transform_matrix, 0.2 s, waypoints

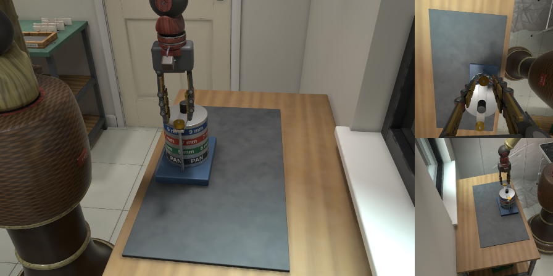R 505 -25 234, 0 0 -100, -99 -12 0, 44. Base. Camera 696 -813 709, -12 81 -57, 99 13 -3
matrix: 0.121 -0.993 0.000 0.505 -0.993 -0.121 -0.001 -0.025 0.001 0.001 -1.000 0.234; gripper: 0.044
base: 0.000 0.000 0.000

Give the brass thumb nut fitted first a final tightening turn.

matrix: 0.126 -0.992 0.000 0.505 -0.992 -0.126 0.001 -0.024 -0.001 -0.001 -1.000 0.234
